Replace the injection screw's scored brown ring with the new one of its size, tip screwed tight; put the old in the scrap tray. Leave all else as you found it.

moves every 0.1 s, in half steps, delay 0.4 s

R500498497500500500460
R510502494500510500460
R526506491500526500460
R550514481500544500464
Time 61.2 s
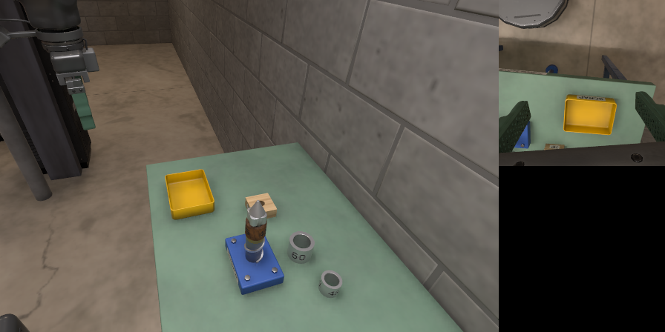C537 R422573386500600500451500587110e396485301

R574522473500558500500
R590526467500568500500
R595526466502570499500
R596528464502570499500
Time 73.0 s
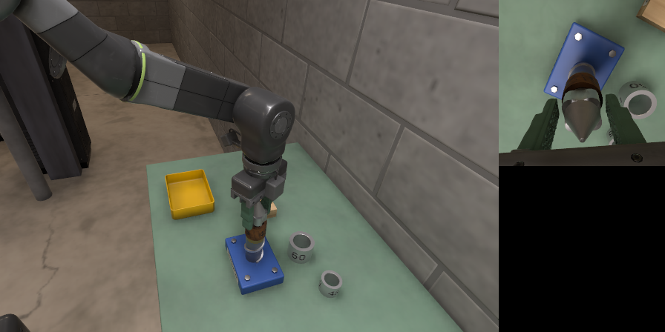C537 R510613356500600500580500561049e442504319

R499498498500568500460
R499498498502526499460
hold
R499498498500500500500
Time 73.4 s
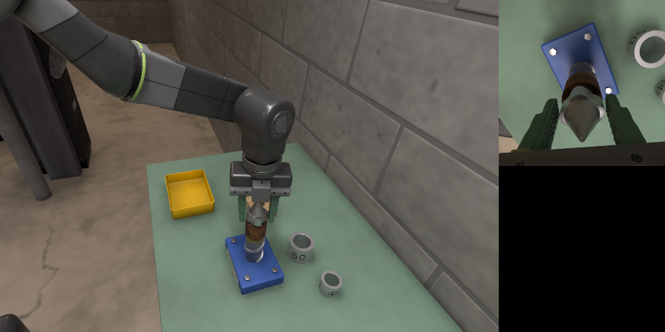C537 R510613356500600500598500483049e442504319

R497498500500498500462
R499498498500492500500
R499498498500454500500
R499498498500410500500
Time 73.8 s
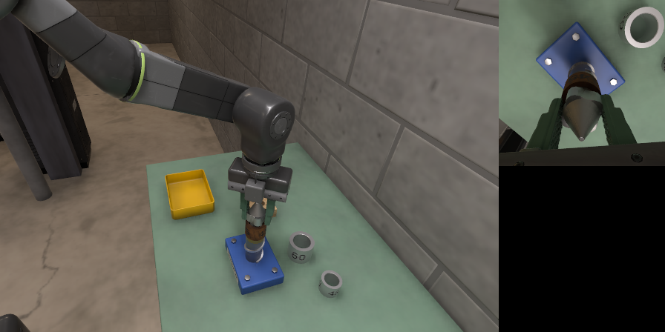C537 R510613356500600500596500471038e442504319

R497498500500388500500
R497498500500386500500
R497498500500386500500
R497498500500384500500
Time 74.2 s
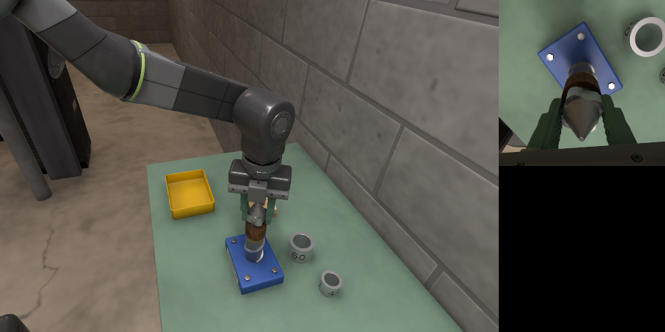C537 R510613356500600500600500504038e442503319

R496498498500384500500
R496498498500384500500
R496498498500384500500
R496498498500386500500
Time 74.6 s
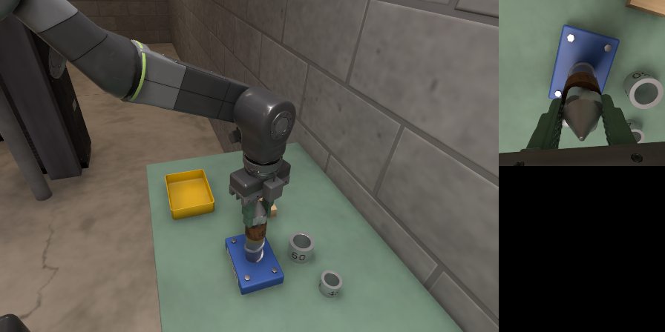C537 R511613356500600500563500578038e442504319

R496498498500386500500
R495498497500384500500
R495498497500384500500
R496498495500384500500
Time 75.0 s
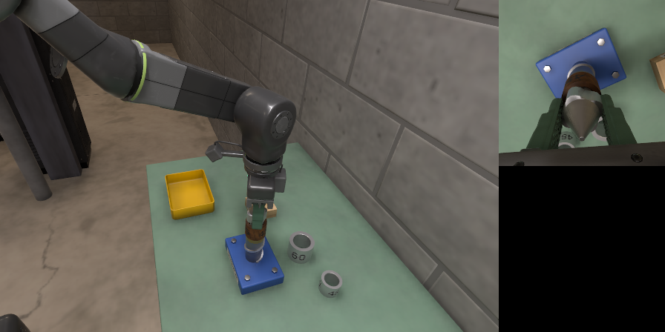C537 R511613356500600500484500599037e442504319

R496498495500386500500
R496498495500386500500
R496498495500384500500
R496498495500384500500
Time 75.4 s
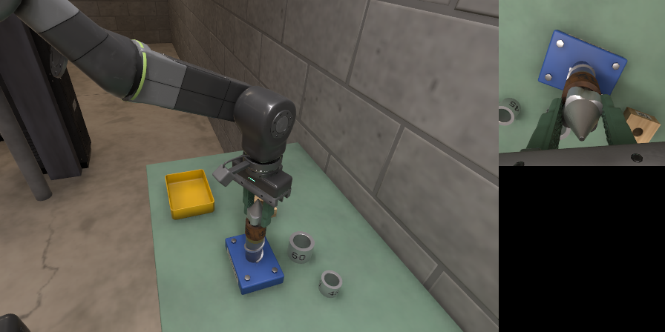C537 R511613356500600500415500553037e442504319

R498498494500386500500
R499498496500386500500
R499498496500384500500
R499498496500384500500
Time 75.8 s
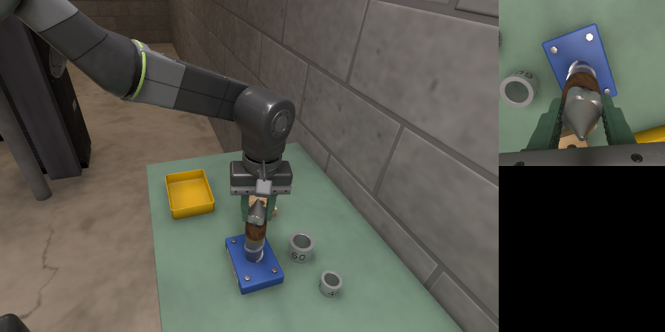C537 R510613356500600500404500472037e442504319

R499498496500384500500
R499498496500384500500
R500498497500386500500
R500498497500394500500
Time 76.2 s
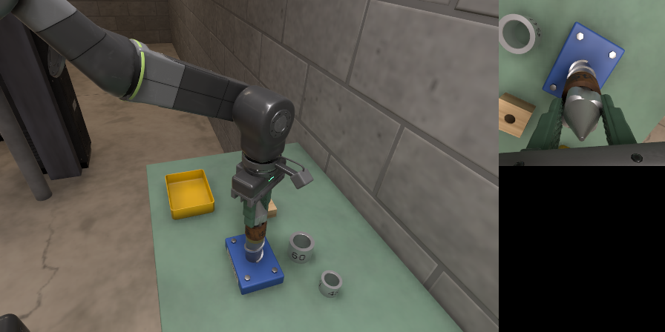C537 R510613356500600500457500410037e442503319

R500498497500432500500
R499498498500474500500
hold
hold
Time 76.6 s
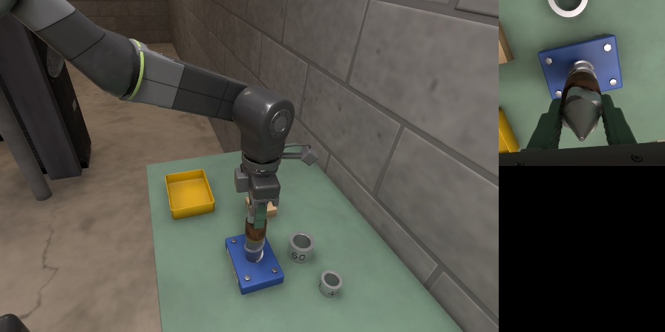C537 R510613356500600500544500410037e442503319

R499498498500500500511
hold
hold
hold
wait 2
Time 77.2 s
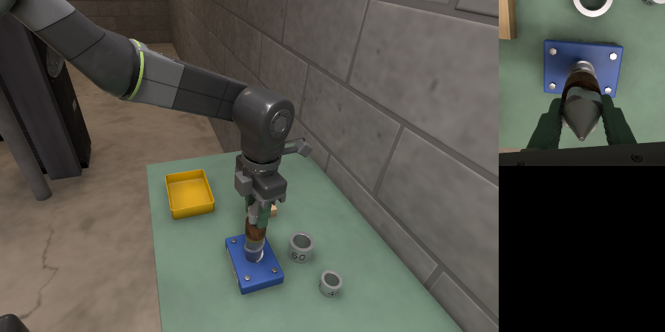C537 R510613356500600500548500412037e442503319

R499500498500508500500
R499500498500546500500
R499498498500590500500
R499498498500612500500
R499498498500614500500
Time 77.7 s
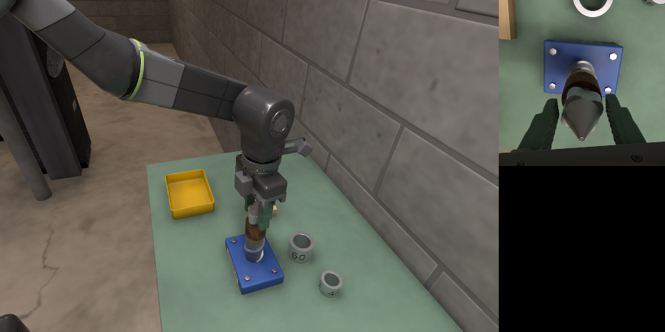C537 R510613356500600500547500412048e442503319

R499498498500614500500
R499498498500614500500
R499498498500616500500
R499500498500616500500
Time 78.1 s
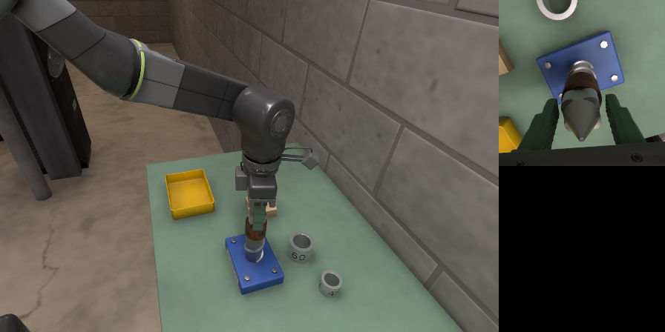C537 R510613356500600500485500401048e442503319

R499500498500614500500
R497498497500614500500
R497498497500616500500
R499498498500616500500
